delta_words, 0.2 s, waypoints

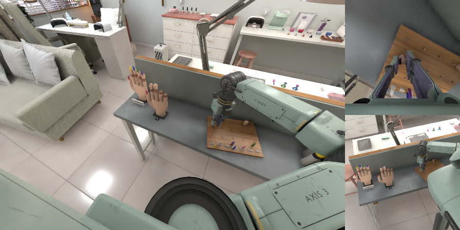R 229 518 404, 0 100 0, 97 0 25, 17. Base. Camera 565, 0 75 66, 100 0 0

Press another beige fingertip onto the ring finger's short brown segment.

R left 23 up 39 away 7 ccw 2 close 9 B500500500
